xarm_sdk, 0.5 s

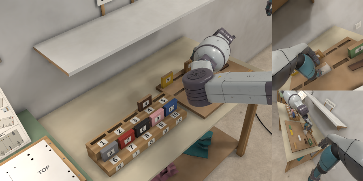R 508 -531 1081, 0 0 -100, 83 55 0, 119, tips 21 -14 152, 30 130 154, 6 130 155. L 751 -146 856, 0 0 -100, -99 12 0, 21, tips 21 -38 153, 30 -79 154, 5 -78 154. Base. Camera 98 1066 1824, 53 -55 -64, -75 -66 -7
right.set_servo_cartesian([507.7, -530.9, 1080.6, 179.8, 0.0, 123.4])
right.set_gripper_position(850)
right.move_thumb(21.3, -13.6, 151.9)
right.move_index(29.9, 129.6, 153.6)
right.move_middle(5.8, 130.3, 154.5)
left.set_servo_cartesian([751.4, -146.0, 856.2, 179.8, 0.1, -97.1])
left.set_gripper_position(146)
left.move_thumb(21.4, -37.6, 153.1)
left.move_index(29.8, -79.0, 154.4)
left.move_middle(5.4, -78.0, 154.5)
base.move(0.0, 0.0, 0.0)

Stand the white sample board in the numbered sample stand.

right.set_servo_cartesian([507.6, -530.9, 1080.7, 179.7, 0.0, 123.4])
right.move_thumb(21.2, -13.5, 151.9)
right.move_index(30.0, 129.5, 153.6)
left.set_servo_cartesian([751.8, -146.0, 848.7, 179.9, 0.0, -97.1])
left.set_gripper_position(0)
left.move_thumb(21.5, -39.7, 153.3)
left.move_index(29.7, -70.1, 154.5)
left.move_middle(6.4, -73.9, 154.8)
